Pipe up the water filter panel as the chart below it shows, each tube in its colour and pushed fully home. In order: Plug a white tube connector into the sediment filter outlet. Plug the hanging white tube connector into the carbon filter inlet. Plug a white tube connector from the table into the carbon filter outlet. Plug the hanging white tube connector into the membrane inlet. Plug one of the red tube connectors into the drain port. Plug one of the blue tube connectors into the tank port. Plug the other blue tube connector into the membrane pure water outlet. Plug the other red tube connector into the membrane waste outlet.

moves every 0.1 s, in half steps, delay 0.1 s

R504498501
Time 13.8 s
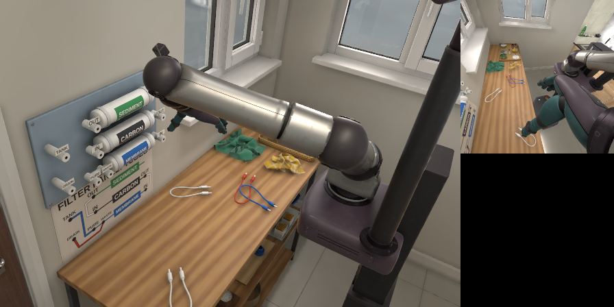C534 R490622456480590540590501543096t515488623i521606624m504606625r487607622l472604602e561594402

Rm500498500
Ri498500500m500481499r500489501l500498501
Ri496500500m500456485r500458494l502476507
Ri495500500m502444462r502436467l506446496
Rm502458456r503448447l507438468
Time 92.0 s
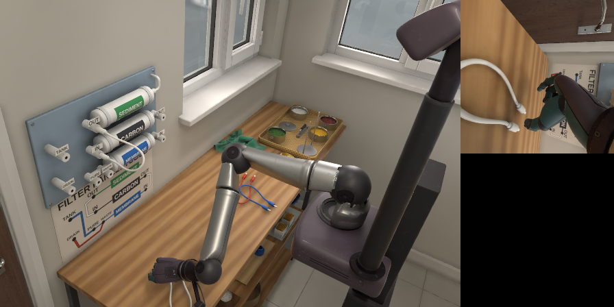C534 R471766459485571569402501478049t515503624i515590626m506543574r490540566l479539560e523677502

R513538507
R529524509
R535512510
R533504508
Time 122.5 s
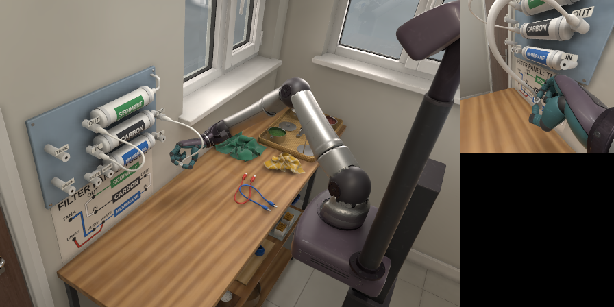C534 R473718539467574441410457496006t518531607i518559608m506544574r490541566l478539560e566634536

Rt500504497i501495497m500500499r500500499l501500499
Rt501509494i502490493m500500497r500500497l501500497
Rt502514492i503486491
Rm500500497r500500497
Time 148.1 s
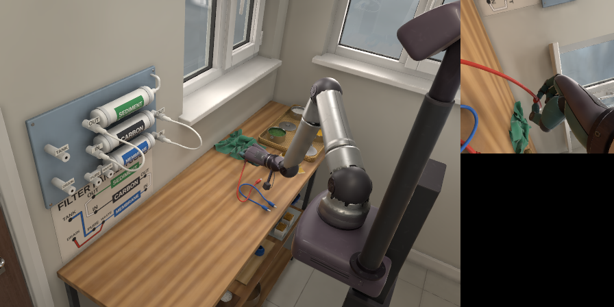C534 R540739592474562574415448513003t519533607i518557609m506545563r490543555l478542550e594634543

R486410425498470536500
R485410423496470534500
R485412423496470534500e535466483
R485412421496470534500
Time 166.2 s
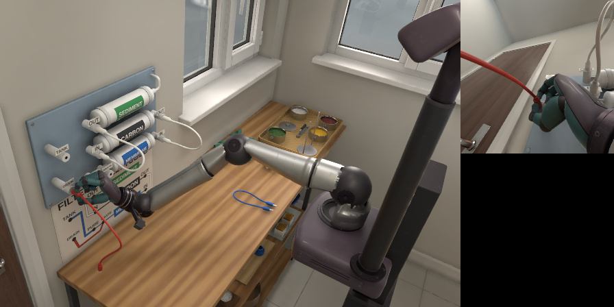C534 R407687460408495461507400496003t520533607i519556608m506545563r489543555l478542550e523669503

R486498515
R486500515t499521488i504480487
R486500517
R486502517
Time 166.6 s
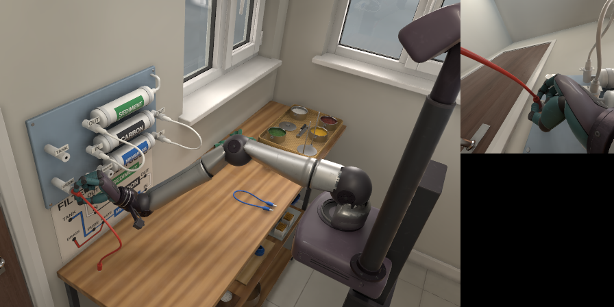C534 R407687461408495461507400496003t521533606i519556607m506545563r489543555l478542550e522670502

R488500516
hold
R488498516
hold
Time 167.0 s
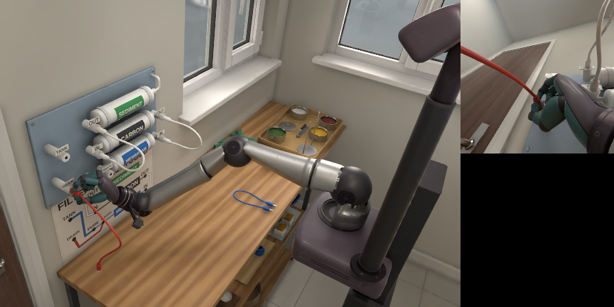C534 R406687461408495461507400496003t521533606i519557608m506545563r489543555l478542550e522670502

hold
R498498510t500519490i504482488
R506498501t499509496i501491495
R509496498t500499500i501500500
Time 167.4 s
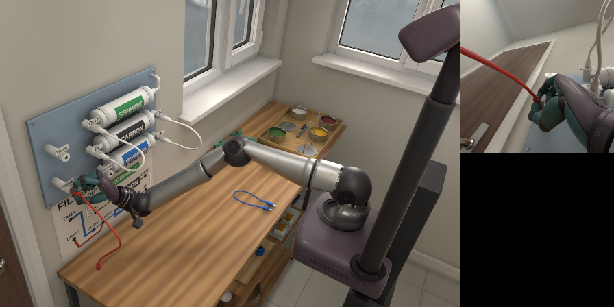C534 R406687461408495461507400496003t521533606i519557608m506545563r489543555l478542550e522670502

R511496496t500497501i500502500
Rt500495501i500504500
R509496498t498488500i498515499m500499504r500499502l500499501
R518500504498500500500t495480505i496525505m500499506r500498506l501498505
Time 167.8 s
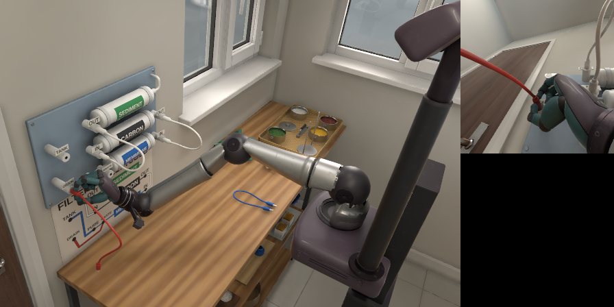C534 R406687461407496462506400496006t521531607i519558608m506545563r489543555l478542550e523669503

R528504512497500497500t496478514i497528517m500500506r500498504l501497505
R548510523495504493500t497482516i499516516m500500506r501497504l501498506
R567516530493508486500t500491511m500499505r501498504l500500503
R591524533488512479500t499497504i500501502m500499504l500500503e554468580
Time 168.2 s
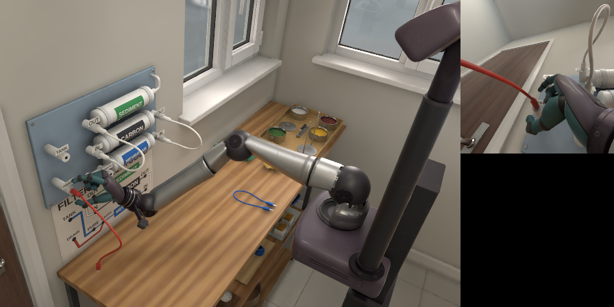C534 R410688462407497463505400498045t517506620i515589623m506545570r490541561l478539555e525667507

R609532533485516474500e564470586
R620538529484520470500t498500500m500500501r500500502e569472583
R623542526483522467500m500500501l501500501e569478575
R622544524484522463500
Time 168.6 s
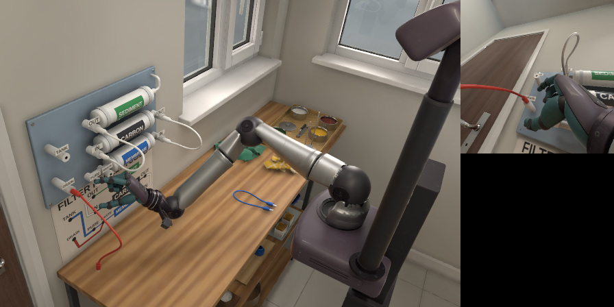C534 R427693468404507471491401506048t516504624i515590625m506544573r491539564l478539558e535661520

R622546524484522463500r500501501
R620548523484522462500l500500501
R617546525484522462500
R615546528486522462500
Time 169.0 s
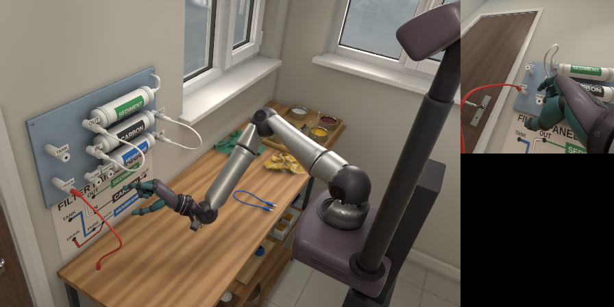C534 R448702472405525483472406518049t515503624i515590625m506544574r491540566l479539559e546658531

R611544533486522462500
R608544541486522462500
R606542549485522460500
R602540556485522460500e574476535
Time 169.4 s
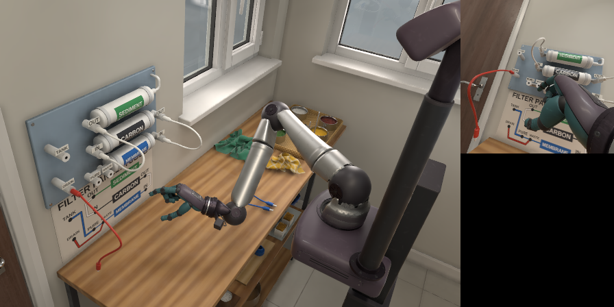C534 R467710478411545491455416531049t515503624i515590625m506544574r491540566l479539560e556655537

R599538561485522460500
R595536569487522460500
R591534576486522462500
R585532585486520462500
